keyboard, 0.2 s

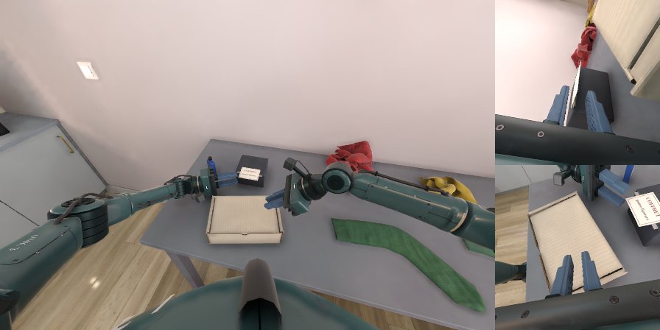R 68 446 324, -68 71 18, 23 -2 97, 14. L -51 496 475, 97 1 25, -1 100 0, 26. Base. Head 3 42. Camera 571, 0 67 74, 100 0 0

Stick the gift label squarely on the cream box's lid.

L> d11 w3
